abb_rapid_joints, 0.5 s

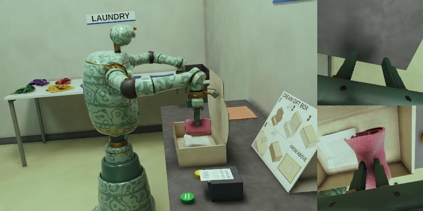R joints 90 77 -79 86 128 -117 49, 446 -521 161, -2 0 -100, -1 -100 0, 17. L joints 96 57 -96 109 119 -101 -7, 455 280 113, 0 -1 -100, -100 1 0, 50. Torso joints 338. Base. Camera 269 -1857 638, 1 96 -27, 100 -3 -8
T_ROB_R: MoveAbsJ [90.1,76.9,-79.4,86.3,127.6,-116.6,48.9], vmax, fine, tool0;
T_ROB_R: g_MoveTo 16.8;
T_ROB_L: MoveAbsJ [96.3,57.3,-95.9,109.1,119.3,-101.1,-7.4], vmax, fine, tool0;
T_ROB_L: g_MoveTo 50.3;
Set_torso [337.9];
Set_base [0.0,0.0,0.0];

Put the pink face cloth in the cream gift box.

T_ROB_R: MoveAbsJ [83.2,76.8,-79.7,80.8,120.9,-105.9,38.5], vmax, fine, tool0;
T_ROB_R: g_MoveTo 8.5;
Set_base [0.0,-0.1,0.0];
